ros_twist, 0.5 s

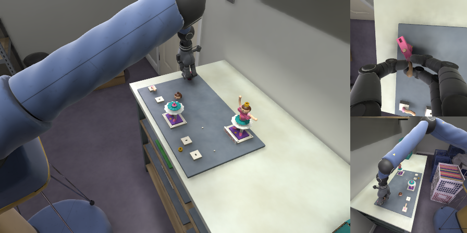R 914 105 53, 15 13 -98, -14 -98 -15, 0, tips 0 -13 159, 15 12 160, -15 -1 157. Camera 252 -729 764, 42 59 -69, 82 -57 1

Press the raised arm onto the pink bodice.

twist: {linear: {x: 0.004, y: 0.001, z: -0.004}, angular: {x: 0.00, y: 0.00, z: 0.00}}
gripper: {position: 0.000}
thumb: {thumb_x: 0.000, thumb_y: 0.000, thumb_z: 0.000}
index: {index_x: 0.000, index_y: 0.002, index_z: 0.001}
middle: {middle_x: 0.000, middle_y: 0.000, middle_z: 0.000}
